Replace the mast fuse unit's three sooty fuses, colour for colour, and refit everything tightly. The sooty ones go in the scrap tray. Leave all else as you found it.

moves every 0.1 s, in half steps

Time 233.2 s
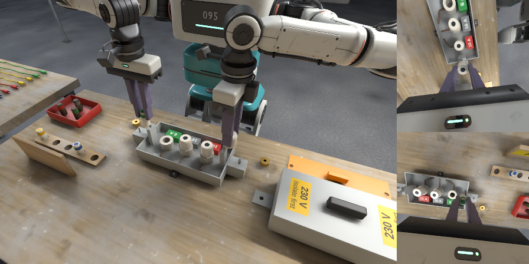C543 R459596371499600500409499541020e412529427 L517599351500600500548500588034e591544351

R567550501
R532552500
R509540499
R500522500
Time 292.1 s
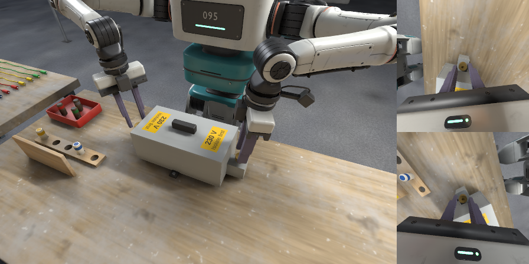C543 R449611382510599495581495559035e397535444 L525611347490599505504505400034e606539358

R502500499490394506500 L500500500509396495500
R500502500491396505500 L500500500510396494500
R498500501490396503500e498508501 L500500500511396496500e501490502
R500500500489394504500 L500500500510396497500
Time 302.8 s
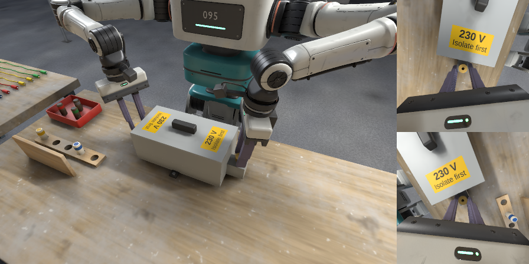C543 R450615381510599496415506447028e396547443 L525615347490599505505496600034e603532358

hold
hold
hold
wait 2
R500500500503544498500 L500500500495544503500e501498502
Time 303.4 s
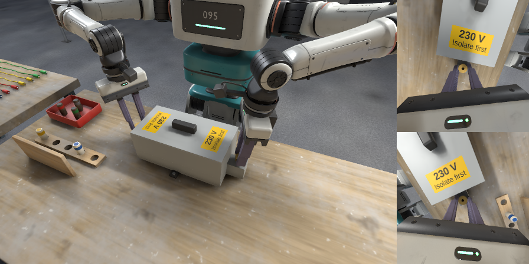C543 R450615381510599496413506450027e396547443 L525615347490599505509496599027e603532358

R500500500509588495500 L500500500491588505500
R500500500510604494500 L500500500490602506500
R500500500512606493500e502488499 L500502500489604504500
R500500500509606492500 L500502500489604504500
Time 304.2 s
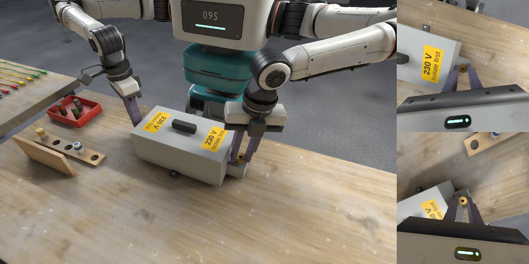C543 R450615381510599496452508587027e396544443 L525615347491599505599509491028e604535357

R500502500510606494500 L500500500491604508500
R500502500509604495500e501490502 L500500500491604508500e505506501
R500502500510604497500 L500500500491604508500
R498500501511606496500 L500502500490604506500
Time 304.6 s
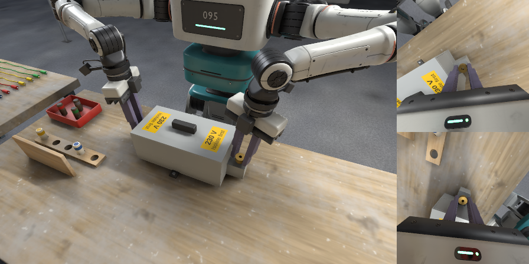C543 R450615381510599495529502596026e396543443 L525615347490599504563510423028e605537358

R500500500510606494500 L500502500491604505500
R500502500510606494500e501490502 L500502500490604503500e499504498
R500502500510604494500 L500502500491606505500
R500500500510604494500 L500502500491606505500
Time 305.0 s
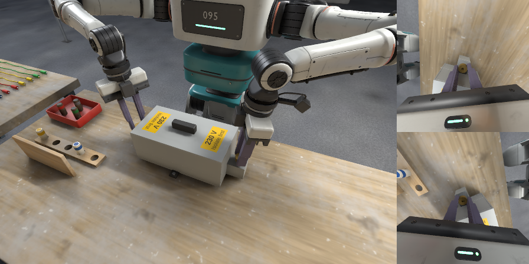C543 R449615381510599495588494547026e397541443 L525615347490599505489504401027e605539357

R500500500512606493500 L500502500490604506500
R500500500512606493500e503488498 L500500500489604504500e502504499
R500500500510606494500 L500500500489604504500
R500500500510604494500 L500500500489604504500e500500500
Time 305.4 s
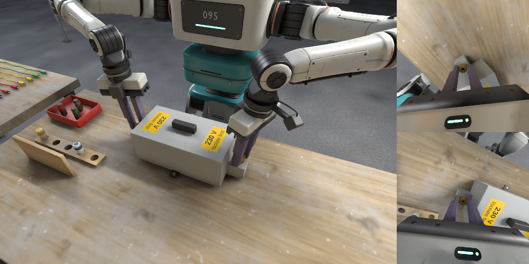C543 R450615381510599495594489469026e397539443 L525615348490599505422496438027e605540357

R500500500510604494500 L500500500490606506500
R500500500511606496500 L500500500490606506500
R500500500511606496500e503486498 L500500500490604506500
R500500500510606494500 L500500500490604506500
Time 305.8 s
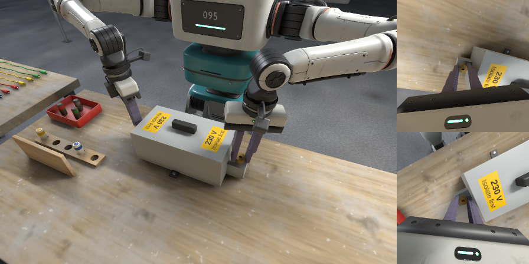C543 R450615381510599496543492410026e398537443 L525615347491599504401490512027e605541357

R500500500510604494500 L500500500491604508500e504500502
R498502501510604494500 L500500500492604507500
R498502501511606496500e504484500 L500500500491606505500
R498500501511606496500 L500500500489606504500
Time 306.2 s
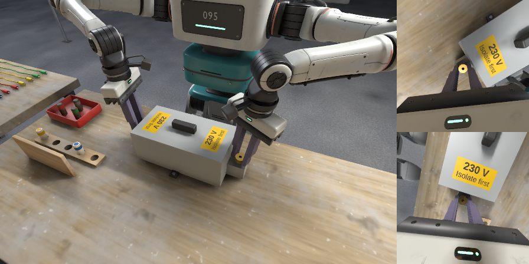C543 R450615381510599495466499406026e398534443 L525615348491599505440490580026e605542357

R498500501511598496510 L500502500490598506510
R498500501508560498508 L500502500495560503508
R498500501504522500500 L500502500498520501500
hold
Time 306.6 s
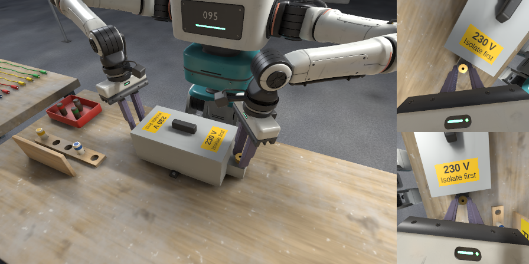C543 R449615381510599495434503425033e399533443 L525615347490599505473493596036e605543357

L500500500500500500500
hold
hold
hold
R500486500 L502484499
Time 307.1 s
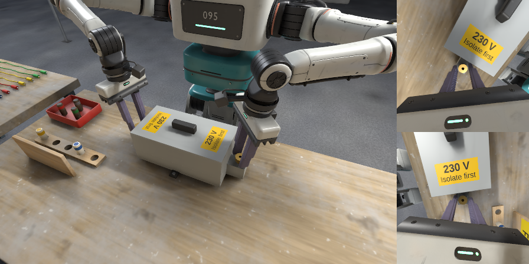C543 R449615381510599496434503425034e399533443 L525615347490599505473493596034e605543357

R498472501498492501500 L502472499500492500500
R498478501494456501500 L502478499503456498500
R498492501492416502500 L500494500510418497500e501488502
R498500501491398505500 L500500500511400496500
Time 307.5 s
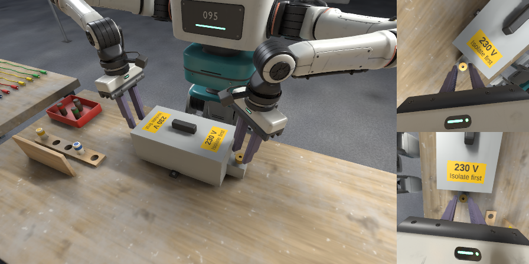C543 R449611382510599496462500408034e398533444 L525611347490599505444491582034e606541357

R500500500489396504500 L500500500510396494500
R500502500489396504500 L501500502510396494500
R500500500489394504500e499506498 L500500500510394497500e500490504
R502500499490394506500 L500500500510394497500
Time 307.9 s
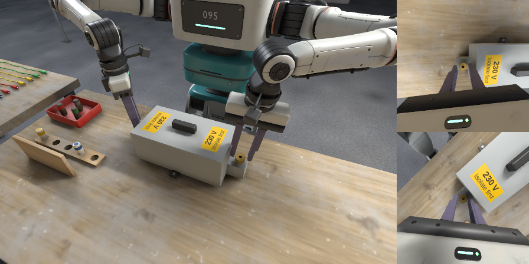C543 R449612382510599496539492408034e397535444 L525611347490599504402489517034e606540357

R502498499490396506500 L500500500511396496500
R500500500489396504500 L500502500511396496500
R497502499489394504500 L500502500510396494500e498490501
R500502500489394504500 L500500500510396494500
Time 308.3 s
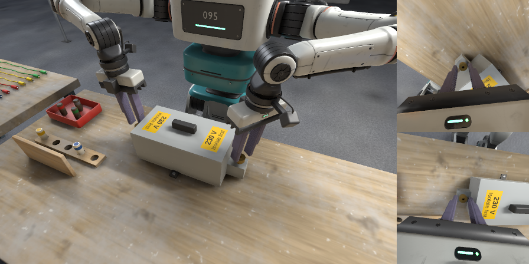C543 R449611382510599496589489455034e397538444 L525612347490599505414494450034e605538358

R500500500489396504500e501506497 L499498498509396495500
R500500500490396506500 L500500500510394497500
R500500500490394506500 L500500500510394497500
R500500500489394504500 L500500500511396496500e501492502
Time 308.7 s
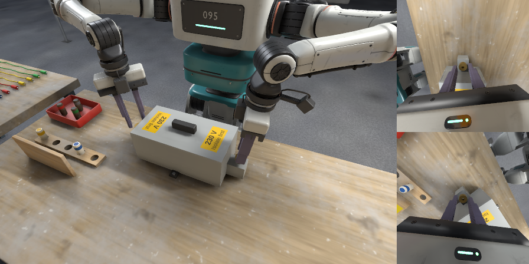C543 R449612382510599496590493542034e397540444 L525612347490599504485503401034e606537358

R500500500489396504500 L500500500511396496500
R501500502490396506500 L500500500510396494500
R500500500490396506500e499504498 L500500500510396494500e497488502
R500500500491394505500 L500500500509396495500
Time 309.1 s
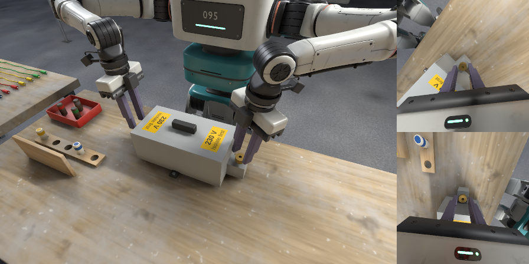C543 R449611382510599495534501594034e396542444 L525612347490599505559510420034e605535358

R500500500491394505500 L500498500509396495500
R500500500489396504500 L500500500511396496500
R500500500489396504500 L500500500511394496500e499488503
R500500500490394506500 L500500500509394495500
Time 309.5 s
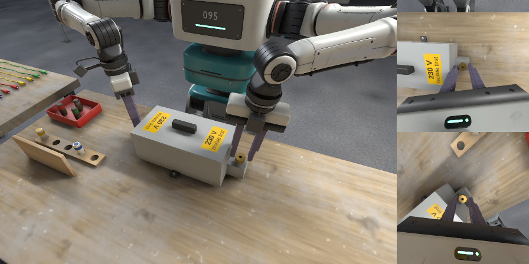C543 R449611382510599495457509590034e396544444 L525611347490599505599511487034e605533358

R500500500490394506500e502500496 L500500500509396495500
R500500500490396506500 L500500500511396496500
R500500500489396504500 L500500500511396496500e497486502
R500500500491394505500 L500500500510396494500
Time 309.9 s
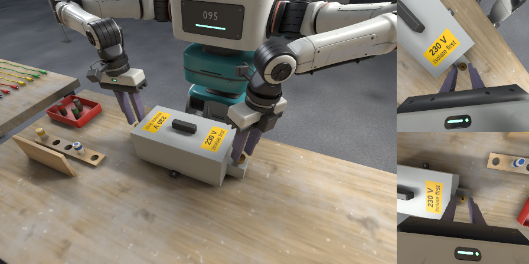C543 R449611382510599495409511540034e396545444 L525611347490599505584506553034e604531359

R500500500490394506500 L501500502510396494500
R500500500490396506500 L500500500510394494500
R500502500491404505500 L500502500509402495500e495488503
R502516499495438503500 L498516501505440497500
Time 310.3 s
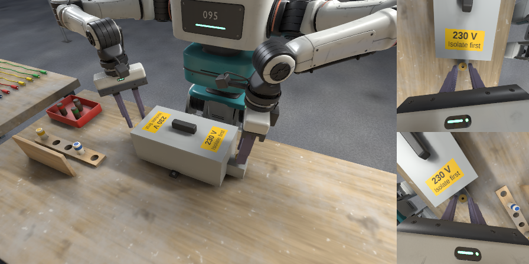C543 R449612382510599496411507456034e396547443 L525612347490599504513497599034e603529359

R503528498 L498528501
R502520499 L498520501501496502500
R500508500
R500500500
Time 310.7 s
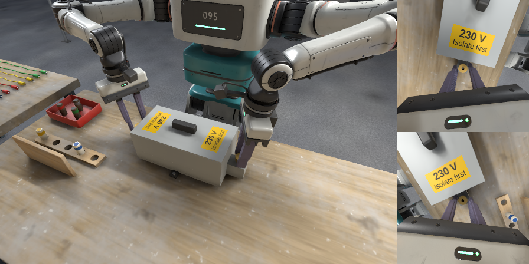C543 R450615381510599496416506447034e396549443 L525615348490599505504496600034e603530359

R500500500500500500489 L500500500500502500488
hold
hold
hold
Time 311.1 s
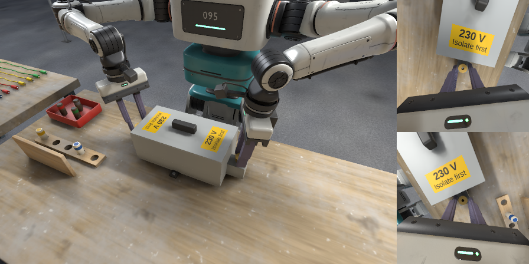C543 R450616381510599496416506447034e396549443 L525615347490599504504496600028e603530359

hold
hold
hold
hold
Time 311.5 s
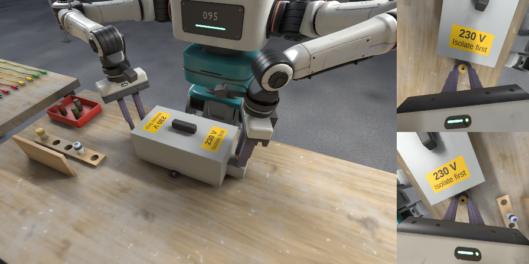C543 R450616381510599496416506447027e396549443 L525615347490599504504496600027e603530359

hold
hold
R500500500503544498500e499488503 L500500500496544500500
R500500500509588495500 L500500500492588502500
R500500500510604494500 L498500501490604506500e503508498
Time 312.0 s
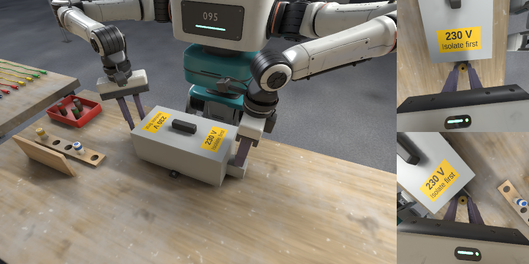C543 R450615381509599495403507477028e396548443 L525615347491599505536499593027e603531358

R500500500511604491500 L498500501490604506500
R500500500509604492500 L498500501490604506500
R500500500509606492500 L500500500490604506500
R500500500510606494500 L500500500488604507500e505506501
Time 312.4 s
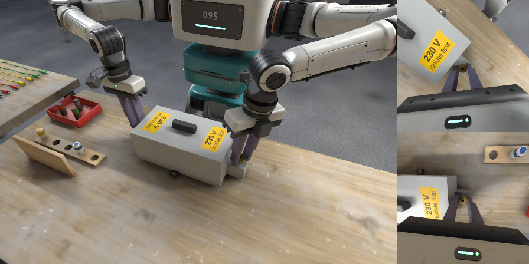C543 R450615381510599496422510561028e396547443 L525615347491599505595507531027e603533358

R500500500510604494500 L500500500488606507500
R500500500509604495500 L500500500491606508500
R500502500509606495500e499492503 L500500500491604508500
R500502500510606494500 L500502500491604508500
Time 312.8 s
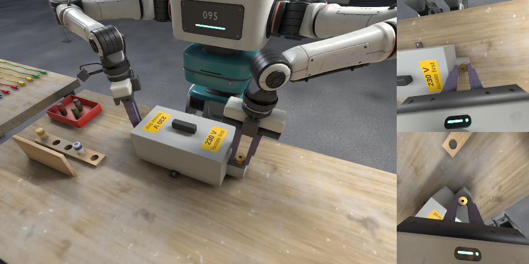C543 R450615381510599495489506599027e396546443 L525615347491599504588510454028e604535358

R498502501510604494500 L501502502491606508500
R500502500511604496500 L501502502491606505500e503504501
R500500500511604496500 L501502502490604503500
R500500500510604494500e499492503 L500502500490604503500
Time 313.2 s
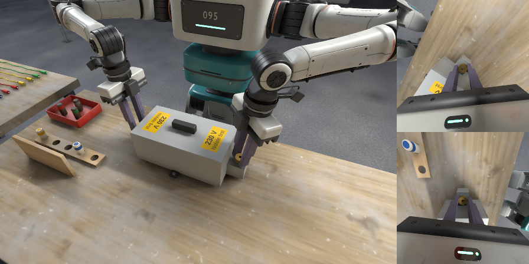C543 R450616381510599495563498578026e396545443 L525615347490599504529506404027e604536358

R500500500510606494500 L500502500491604505500
R500500500511606496500 L500502500491604505500
R500500500510604494500e502492499 L500502500490606503500
R500500500510604494500 L500502500489606504500
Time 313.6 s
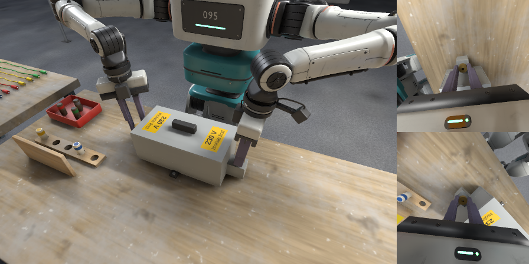C543 R450616381509599495598492520026e396543443 L525616348490599505461501408027e605539357

R500500500512606493500 L500500500490604506500e503504501
R500500500510606494500 L500500500490604506500
R500502500510604494500e501488502 L500500500489606504500
R500502500510604494500 L500500500490606506500
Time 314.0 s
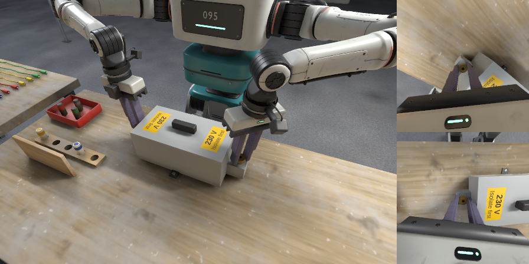C543 R450616381510599496576490436026e397541443 L525616348491599505404493473027e604540357

R500502500510606494500 L500500500491604508500e505506501
R500502500510606494500 L500500500491604508500
R500502500510604494500 L500500500490604506500
R500502500511604496500 L500500500490604506500e500504500
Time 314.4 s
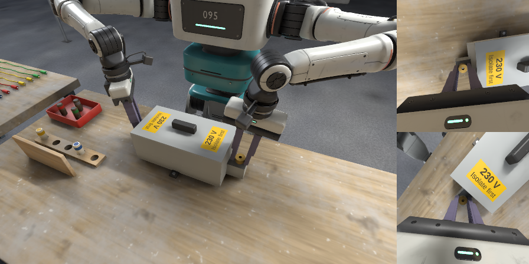C543 R450616381510599496507495400026e397540443 L525616348490599505414489549026e605541357

R500500500511604496500 L500500500490606506500
R500500500510604494500 L500500500490606506500
R500500500509598495510 L500500500491598505510e500502500
R500500500506562499508 L500500500495560503508
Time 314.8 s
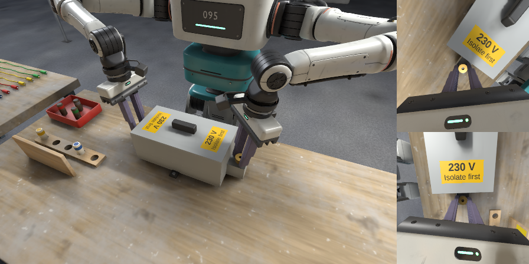C543 R450616381510599495439502421026e397538443 L525616348490599505469492595026e605542357

L500500500498522501500
R500500500502502499500
hold
hold
